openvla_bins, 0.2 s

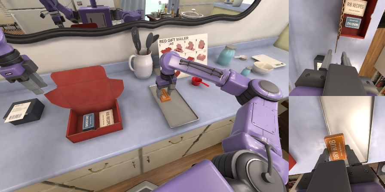R 112 -11 642, 0 69 73, 95 -22 20, 55. L -433 -33 462, 6 66 75, 26 71 -65, 32. Base. Camera 554, 0 -69 -72

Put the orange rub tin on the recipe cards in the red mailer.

99 131 112 128 128 128 115 128 128 128 128 128 128 87 128 128 128
